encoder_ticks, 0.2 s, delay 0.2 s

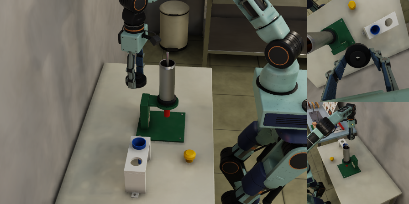R joints 29 42 70 86 -40 80 -125, 534 127 320, 0 0 -100, 22 98 0, 70. Torso joints 363. Base. Camera 363 1309 1133, 7 -79 -61, -100 -9 0
2383,2528,2846,3029,1593,2954,631,70,363,0,0,2048

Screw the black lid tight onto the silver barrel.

2590,2454,3007,3091,1647,3028,407,61,364,0,0,2048
